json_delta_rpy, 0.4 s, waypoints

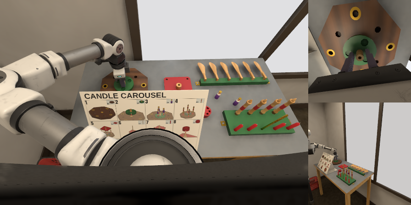R 711 140 63, 1 1 -100, 99 12 1, 34. Base. Head -2 60. Camera 237 -2 662, 50 -2 -87, -3 -100 0

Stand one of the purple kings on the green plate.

{"arm": {"position": {"x": -3.7, "y": 5.0, "z": 28.0}, "rotation": {"roll": 0.0, "pitch": -0.1, "yaw": -0.1}}, "base": {"forward": 0.3, "left": -0.2, "turn_left": 0.0}}
